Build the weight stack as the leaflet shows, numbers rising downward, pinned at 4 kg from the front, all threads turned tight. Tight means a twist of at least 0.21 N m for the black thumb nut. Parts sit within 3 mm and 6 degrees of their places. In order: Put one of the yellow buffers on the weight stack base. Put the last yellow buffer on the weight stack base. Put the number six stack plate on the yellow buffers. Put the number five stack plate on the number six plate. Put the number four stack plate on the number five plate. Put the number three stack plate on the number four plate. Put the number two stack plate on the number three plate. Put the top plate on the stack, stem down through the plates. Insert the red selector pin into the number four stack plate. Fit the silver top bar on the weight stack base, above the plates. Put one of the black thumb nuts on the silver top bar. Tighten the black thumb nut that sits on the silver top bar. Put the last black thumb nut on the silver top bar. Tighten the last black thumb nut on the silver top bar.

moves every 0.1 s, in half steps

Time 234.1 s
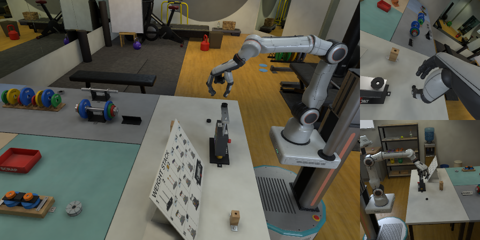C534 R556639522504600495409506542046t522533676i534600678m509600678r486557594l470555585e689578521

R503566586499466503500
R499570579502466503500
R493578568503464505500
R490580559504466507500
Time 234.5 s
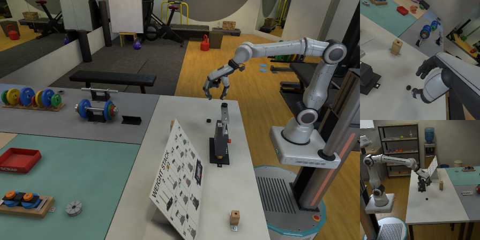C534 R555654539503600496401504515046t522533676i534600678m509600678r486557594l470555585e687578520

R489590553505466509500
R485592543503468510500
R487592533502472508500
R489584525501480506500
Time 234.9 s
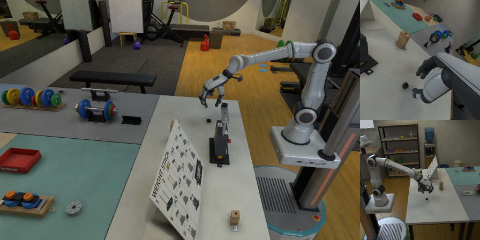C534 R552671548500600499400500492046t522533676i534600678m509600678r486557594l470555585e677578524

R495562515503490505500
R499540505502496503500
R503518501
hold
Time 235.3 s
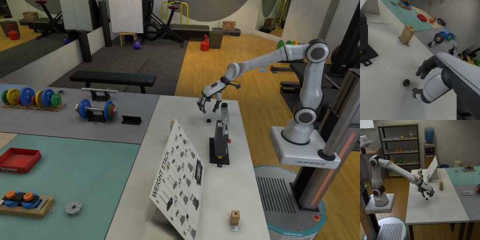C534 R550683550497600500401497485046t522533676i534600678m509600678r486557594l470555585e672579526

hold
hold
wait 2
R502498499
R501498497
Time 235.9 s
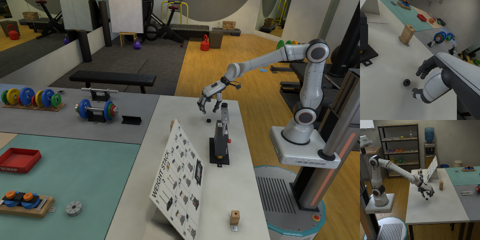C534 R550683550497600500401497485046t522533676i534600678m509600678r486557594l470555585e672579526

hold
hold
hold
R502506492
R503516482
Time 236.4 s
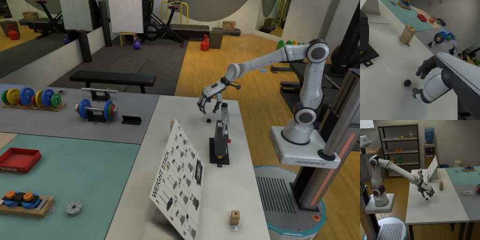C534 R550684549497600500401497485046t522533676i534600678m509600678r486557594l470555585e672579526

R503530473500498500500
R502540471
R501542481
R501536495
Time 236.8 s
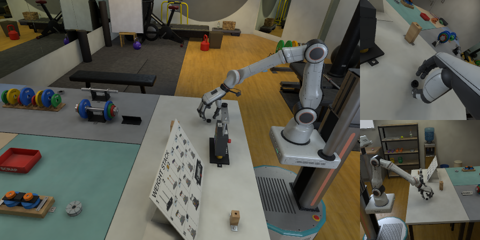C534 R550693544497600500401497484046t522533676i534600678m509600678r486557594l470555585e670579526

R502528499
R502522499
R503512501
R503504501
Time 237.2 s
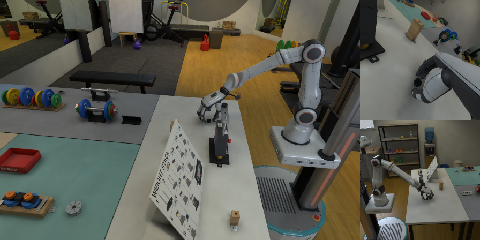C534 R550697544497600500401497484046t522533676i534600678m509600678r486557594l470555585e668580526

hold
Rt499500501
Rt499501501i500498501m500497500
Rt499504500i500496500m500495500
Rt500506500i500495500m500495500
Ri500494500m500495500
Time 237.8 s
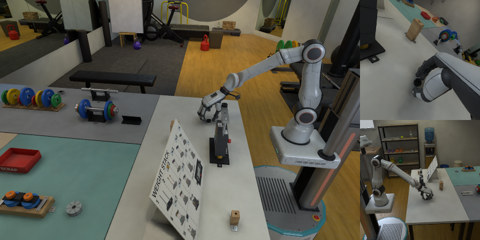C534 R551697544497600500401497484038t521536677i534596678m509595678r486557594l470555585e668580526

Rt500505500i500495500m500495500
Rt500505500i500494500m500495500
Rt500506500i500494500m500495500
Rt500506500i500495500m500495500
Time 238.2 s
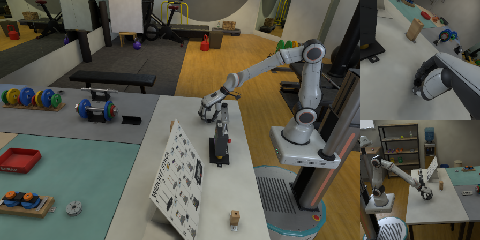C534 R551697544498600500401497484026t522541677i534588678m509588678r486557594l470555585e668580526

Rt500506500i500494500m500495500
Rt500502500i500499500m500494500
Rt500502499m500494500
Rt500507498i500496499m500499499r500500499
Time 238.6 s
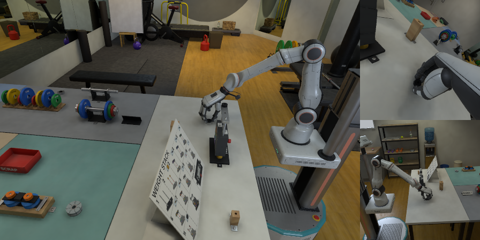C534 R550697544497600500401497484022t522542677i534587678m509584679r486557594l470555585e668580526

Rt500514497i499493498m500498498r500500497l500501497
Rt501519495i499491497m499495496r500500496l501500496
R502498499t501519495m499493497r500500496l501501496
R500488500t502518495i498491497r500500496l501501496
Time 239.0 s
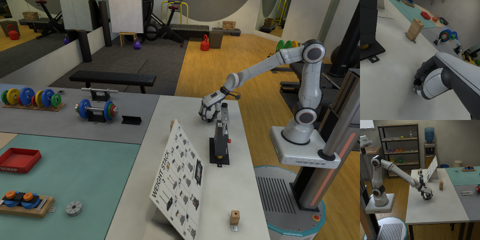C534 R551697544497600499401497484019t521544677i534586678m508584678r486557589l470556581e668580526

R500474500r500500496l501501496
R500452500r500500496
R501434493500498500500r499501496l500501497
R494420473502490499500r499501496l500501497
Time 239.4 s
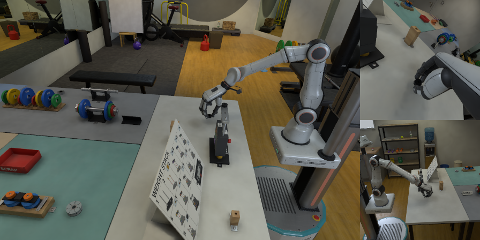C534 R550685542497600500402497482019t521544677i534586678m508584678r486557584l470557576e672579525

R489412453502482499500
R487416436503476498500r500501497l500501497
R483424427504472500500
R481430419503470501500
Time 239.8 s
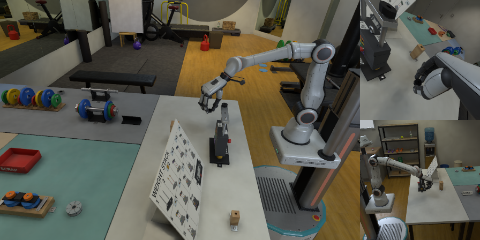C534 R547667528497600503407498464019t521544677i534586678m508584678r486558581l469559573e676578523

R480434417502468499500r499502499l500501499
R477434416501468497500
R477434416500470496500
R481434414497470495500r500502499
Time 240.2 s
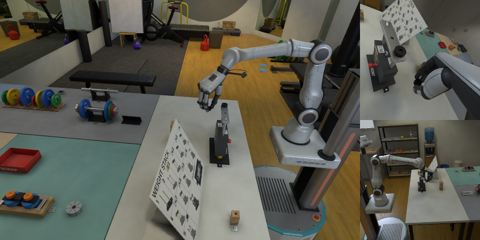C534 R542653510499600504417501444019t521544677i534586678m508584678r485560580l469560572e671579522

R483434413497468495500
R489436412495468496500
R497440410495468499500
R509446412493470499500
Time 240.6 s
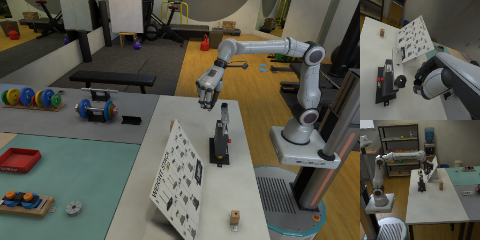C534 R540640490500600503434502425019t521544677i534586678m508584678r486561579l469560572e663581520

R522448409493472499500
R534452414493474499500
R545454417494476501500
R551462420494480501500
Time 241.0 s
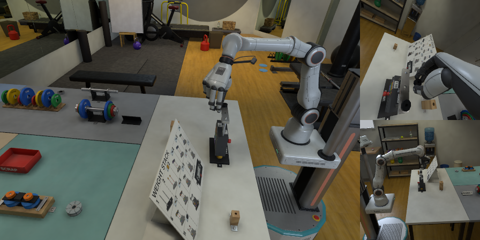C534 R548630470499600499449499414019t521544677i534586678m508584678r486561579l469560572e662581517

R550472430494482501500
R536494454496488500500
R519510477
R508510493497498499500
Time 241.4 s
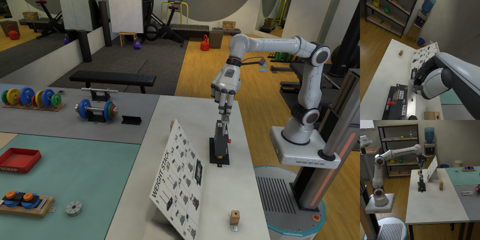C534 R555629461499600498456498410019t521544677i534586678m508584678r486561579l469560572e665580516

hold
hold
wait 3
R502498503
hold
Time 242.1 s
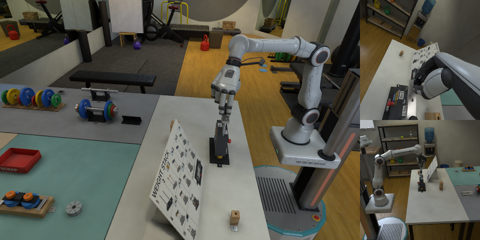C534 R555629461499600497456497410019t521544677i534586678m508584678r486561579l469560572e665580516

hold
hold
R504500500501500502500
R508502498
R506504499
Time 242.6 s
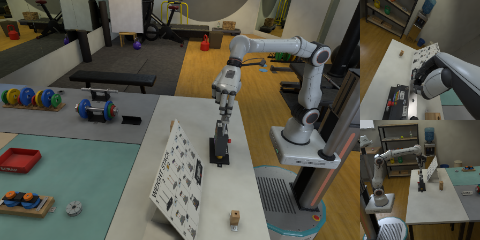C534 R555629461499600497456497410019t521544677i534586678m508584678r486561579l469560572e666580516

R503506501
hold
hold
hold
R504504502
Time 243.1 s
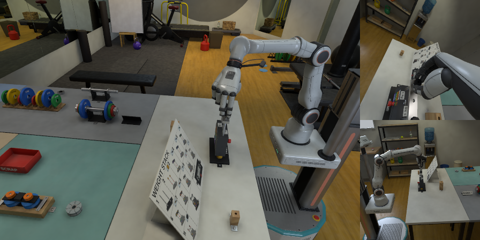C534 R555631460499600497456497410019t521544677i534586678m508584678r486561579l469560572e666580516

R504508502i498490497
R503510501
R501508502
hold
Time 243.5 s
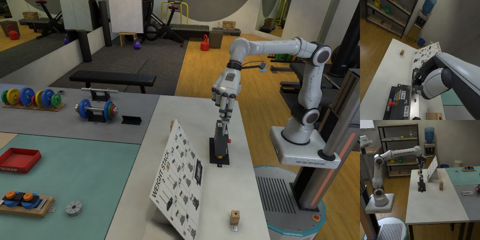C534 R555633460499600497456497410019t521544677i533586678m508584678r486561579l469560572e667580516

R502502503
hold
hold
R501502502500510500500
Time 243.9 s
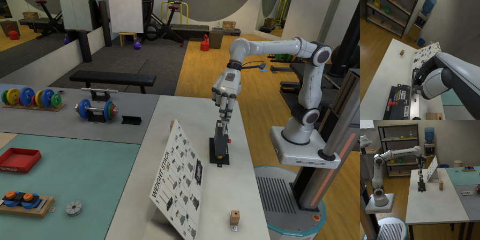C534 R555633460498600497456497410019t521544677i533586678m508584678r486561579l469560572e667580516

R501502502500522500500
R503502501501540502500
R503502501501556502500
R503502501501562502500
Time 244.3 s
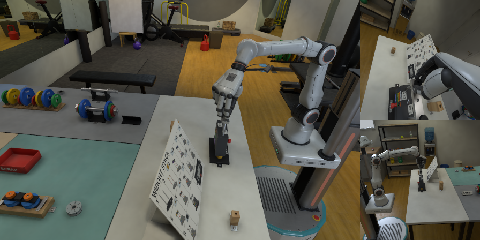C534 R555633460498600498432497427019t521545677i533586678m508584678r486561579l469560572e674579517

R504500500501558502500
R504498500501558502500
R504496500501558502500
R504496500501556502500
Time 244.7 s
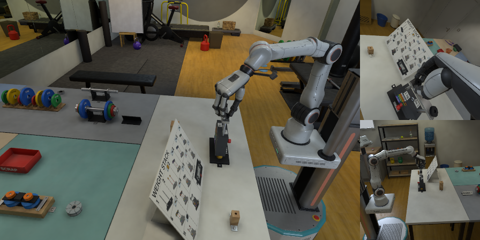C534 R555633461498600499407497463019t521545677i533586678m508584678r486561579l469560572e681578519

R504496500501558502500
R503496498501564502500
R503496498503568501500
R502496499503570501500
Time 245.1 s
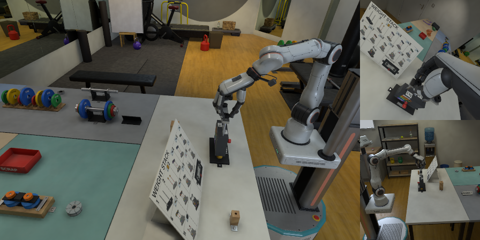C534 R555633460497600500401497510019t521545677i534587678m508585678r486561579l469560572e679578516

R502496499502570499500
R502498499502556499500
R502498499502538499500t502516496i498488496
R503498501502520499500
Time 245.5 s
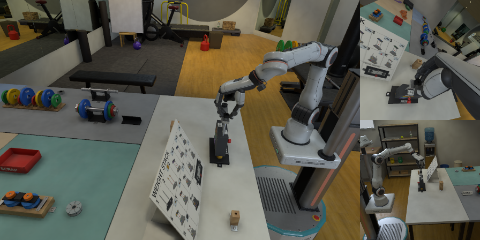C534 R555633460497600501413497549019t521545677i533586678m508584678r486561579l469560572e671580510

hold
R503498501
hold
Rt502515496i498490497m500494497
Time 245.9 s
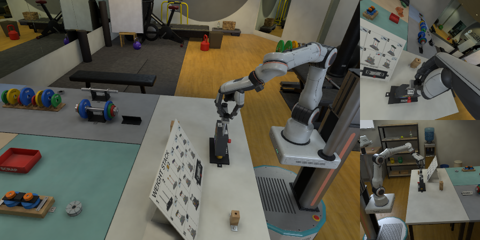C534 R555633460498600502415497552019t521545677i533586678m508584678r486561579l469560572e670580509

Rt501507499i499495499m500497499
Rt500499500i500501500m500501500
Rt500499500
Rt500499500i500501500m500502500
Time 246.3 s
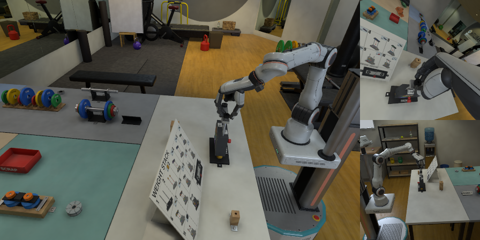C534 R555633460498600502414497552023t521543677i534588679m508586678r486561579l469560572e670580509

Rt500498500i500502500m500502500
Rt500496500i500504500m500504500
Rt500492499i500509499m500511500r500497504l501498505
Rt501493499i500509499m500512499r500496506l500498504
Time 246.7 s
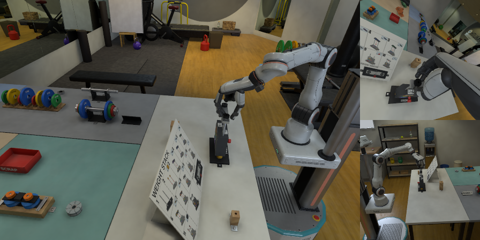C534 R555633460498600502414497552032t521538677i534593678m508592678r486560581l469559573e670580508

Rm501508500r500499507l501497508
Ri500502500m501502500r500499504l500500505
Rr500500503l500501504
Rr500500503l500500502
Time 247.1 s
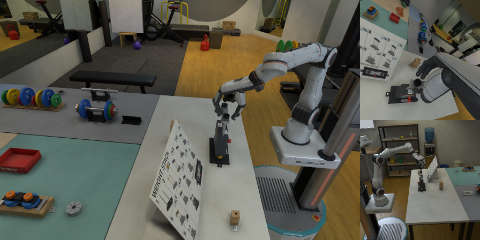C534 R555633460498600502414497552044t522534676i534599678m509599678r486558588l469557581e670580509

R497500511499500498500r500500503l501500502
R488502523497500495500r500500503
R478502510495496496500r500500503l501499501
R470500485497490499500r500500503l500499501
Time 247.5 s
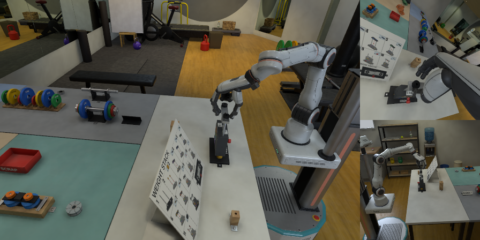C534 R553634462501600500414500551045t521532677i534599678m509599678r486558592l469557583e668580508

R461498481501486502500t501502500r500499502l500499501
R454500496501486502500t502504500l501499501
R461498520498486501500t501506499l501499501
R474498540498488501500t499508499
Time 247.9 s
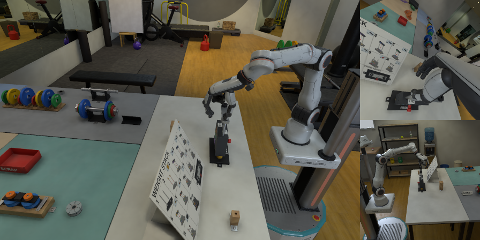C534 R544634460501600501409501541047t525530677i534599678m509599678r486557594l470555584e663582506

R499496547499486503500t496508499
R523498544501486502500t490506499
R543498526501486502500t489499500
R550500499500484500500t492494501
